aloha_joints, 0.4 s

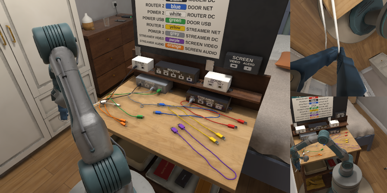R joints -56 34 97 13 59 -73, 293 464 14, -24 -2 -97, -83 -51 22, 0. Torso joints 22. Base. Camera -217 -268 645, 74 37 -56, 42 -91 -5
[-0.969, 0.589, 1.692, 0.219, 1.030, -1.273, 0.00, 0.022, 0.000, 0.000, 0.000]

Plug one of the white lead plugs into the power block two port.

[-0.935, 0.540, 1.741, 0.181, 1.056, -1.452, 0.00, 0.022, 0.000, 0.000, 0.000]
